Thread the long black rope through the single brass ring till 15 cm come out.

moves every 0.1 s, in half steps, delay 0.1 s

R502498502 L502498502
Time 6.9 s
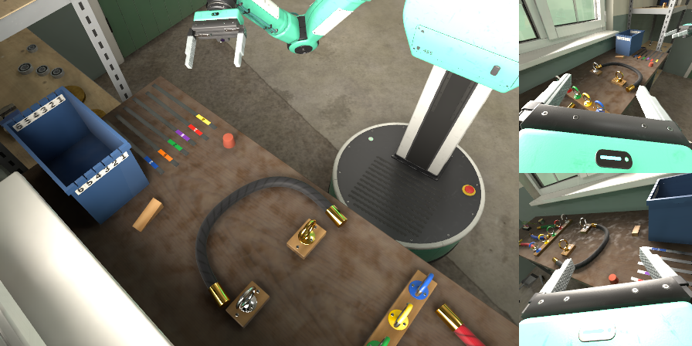C557 R465650420488533406403516518110e523698508 L604631308401516505508521597110e715686343

R508500495502498502500
R519504483508496505493
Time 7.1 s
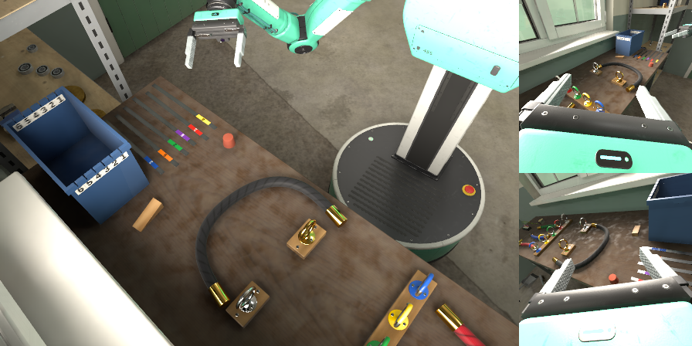C557 R465650419488534407403515517110e523698508 L604631308401516505508521597110e715686343

R534508468513492511500
R547512453521490516490
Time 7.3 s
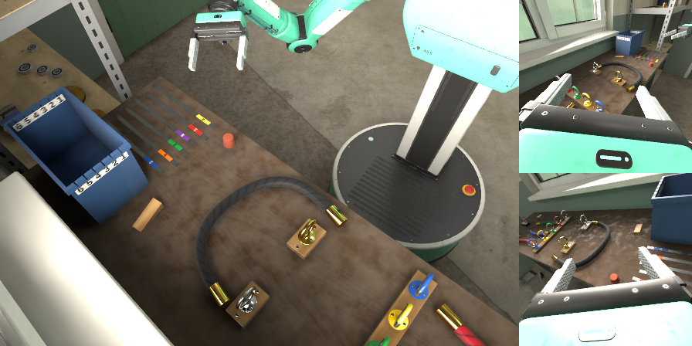C557 R467650417489537408402513516103e523697508 L604631308401516505508521597110e715686343

R558514444525486518500
R560516444527484518494e452470497
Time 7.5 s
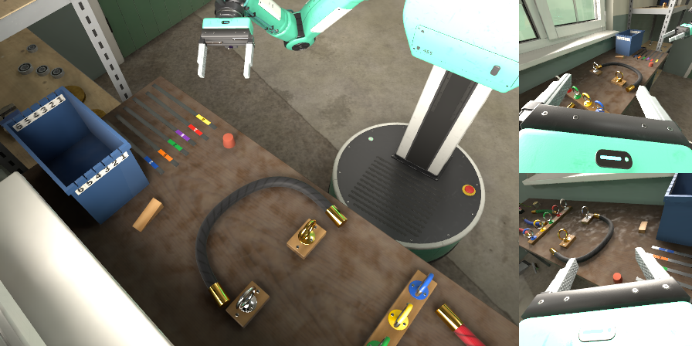C557 R473652411491544410401505513097e520696509 L604631308401516505508521597110e715686343

R562518442527482516500
R562518440527480516495
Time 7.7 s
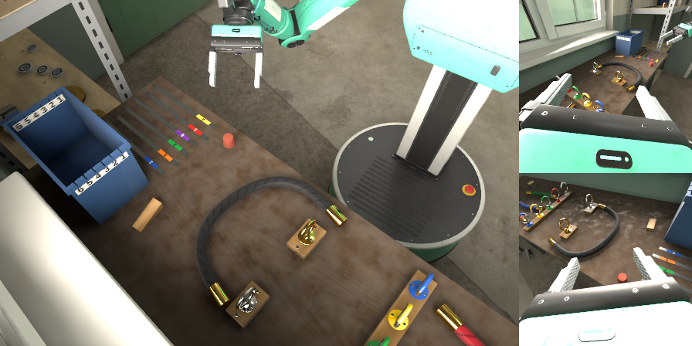C557 R480654405493552415400497507091e515692509 L604631308401516505508521597110e715686343

R562518440527478516500
R562518442525478516494e433462455
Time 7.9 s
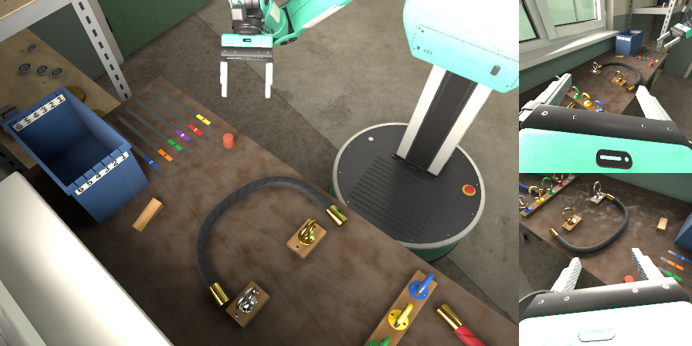C557 R488657397497562421401490496086e504686506 L604631308401516505508521597110e715686343

R564518440525478516500e438470437
R564520440525476514494e443474422
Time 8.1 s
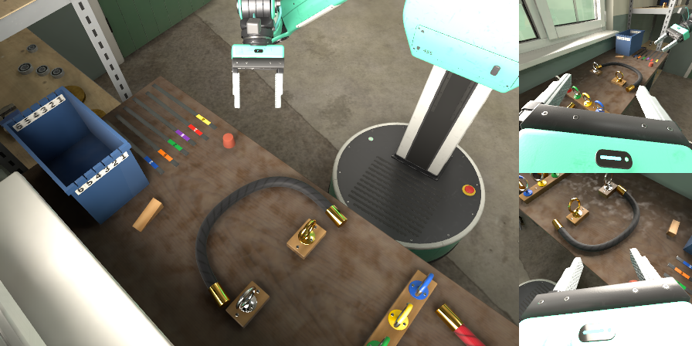C557 R493658392498567425402486490080e501684503 L604631308401516505508521597110e715686343

R562522440525476514500e452480410
R560524442523474512494e465488401
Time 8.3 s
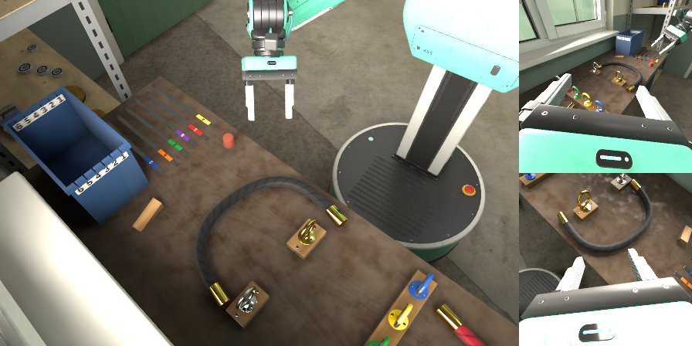C557 R501662384501575434405481477074e493680490 L604631308401516505508521597110e715686343

R560526442523474510500e475492396
R558528442523474510495e479488398
